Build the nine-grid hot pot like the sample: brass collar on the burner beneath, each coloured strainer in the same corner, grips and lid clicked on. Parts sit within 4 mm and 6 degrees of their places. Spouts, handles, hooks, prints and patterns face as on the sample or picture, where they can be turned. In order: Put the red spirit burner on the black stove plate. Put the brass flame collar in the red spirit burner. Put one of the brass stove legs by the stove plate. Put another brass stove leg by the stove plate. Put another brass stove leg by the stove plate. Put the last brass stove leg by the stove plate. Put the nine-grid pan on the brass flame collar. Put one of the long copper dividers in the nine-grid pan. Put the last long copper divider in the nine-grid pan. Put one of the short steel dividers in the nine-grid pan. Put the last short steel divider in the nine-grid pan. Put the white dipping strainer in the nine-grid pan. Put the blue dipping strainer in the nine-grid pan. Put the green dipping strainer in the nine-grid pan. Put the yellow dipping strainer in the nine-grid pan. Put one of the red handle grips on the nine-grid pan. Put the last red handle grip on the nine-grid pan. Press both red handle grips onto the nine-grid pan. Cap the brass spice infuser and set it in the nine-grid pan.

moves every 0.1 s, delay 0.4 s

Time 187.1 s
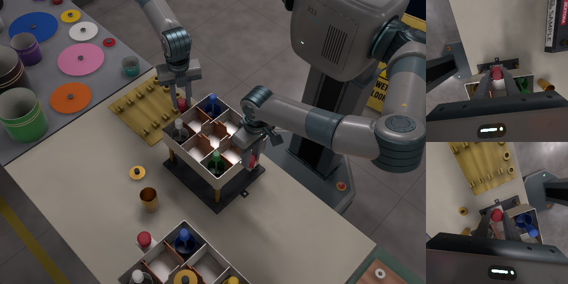C556 R476774476500600500597500524033e447703556 L530774421500600500428500430033e597682376

R502511500 L502512500
R502516500 L502516500
R502519500 L501520500
R501520500
L501520500
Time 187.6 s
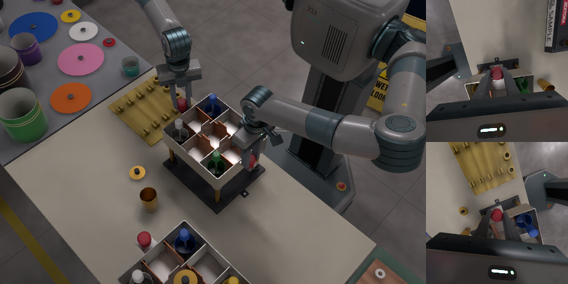C556 R476774476500600500597500524033e447703556 L530774421500600500428500430033e597683376

hold
hold
hold
hold
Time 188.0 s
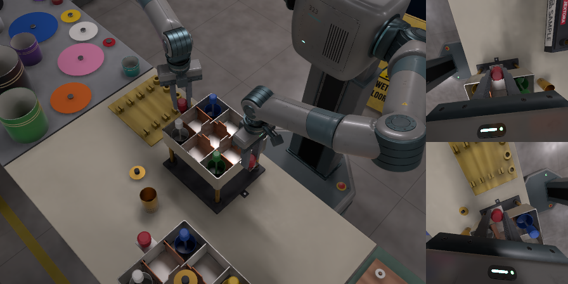C556 R476775476499600499597501524033e447704555 L529775422499600499428499431034e597683376

R502509501 L502509499
R502504501 L502505499
R502500501 L502501499
R502497501 L502497499
R502496501
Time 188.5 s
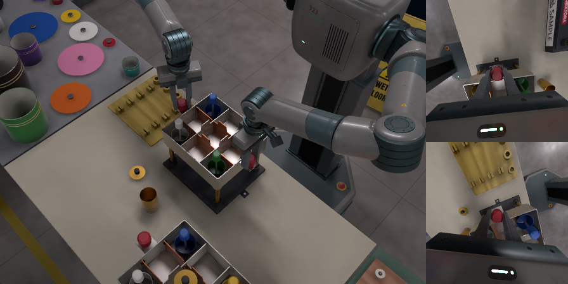C556 R476775476500600499597500524033e447705555 L529776422499600500428499430033e597684376

hold
R502496501
hold
hold
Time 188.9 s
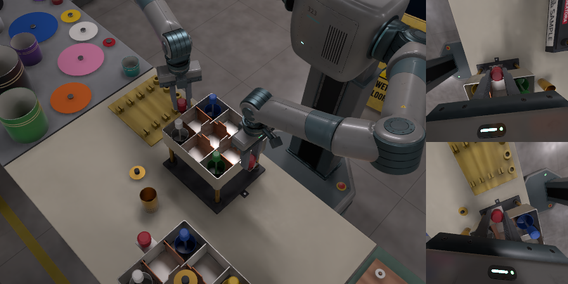C556 R476775476500600499597500524033e447705556 L529776421500600500428500431033e597684376

hold
L502499500
hold
R502499500500500500500
